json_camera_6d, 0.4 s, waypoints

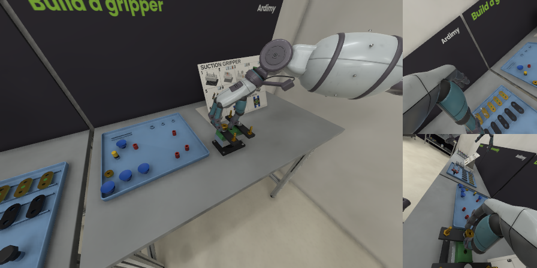R 90 -35 511, -5 75 67, -99 4 -12, 21, tips 21 37 153, 34 79 155, 9 79 154. L -618 -11 141, 0 74 67, 26 64 -72, 119, tips 21 14 152, 30 -130 154, 6 -130 154. Base. Head -15 42. Camera 442, 0 -75 -67
{"right": {"position": [0.090, -0.035, 0.511], "rotation": [0.120, 0.666, -0.737, -0.992, 0.043, -0.123], "gripper": 0.021, "thumb": [0.021, 0.037, 0.153], "index": [0.034, 0.079, 0.155], "middle": [0.009, 0.079, 0.154]}, "left": {"position": [-0.618, -0.011, 0.141], "rotation": [0.966, -0.171, 0.192, 0.257, 0.645, -0.720], "gripper": 0.119, "thumb": [0.021, 0.014, 0.152], "index": [0.030, -0.130, 0.154], "middle": [0.006, -0.130, 0.154]}, "base": [0.000, 0.000, 0.000], "head": [-0.260, 0.728]}

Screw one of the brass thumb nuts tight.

{"right": {"position": [0.092, -0.035, 0.509], "rotation": [-0.359, 0.622, -0.696, -0.932, -0.279, 0.232], "gripper": 0.004, "thumb": [0.023, 0.053, 0.149], "index": [0.033, 0.071, 0.152], "middle": [0.008, 0.071, 0.152]}, "left": {"position": [-0.618, -0.012, 0.139], "rotation": [0.966, -0.171, 0.192, 0.257, 0.643, -0.721], "gripper": 0.119, "thumb": [0.021, 0.014, 0.152], "index": [0.030, -0.130, 0.154], "middle": [0.006, -0.130, 0.154]}, "base": [0.000, 0.000, 0.000], "head": [-0.258, 0.727]}
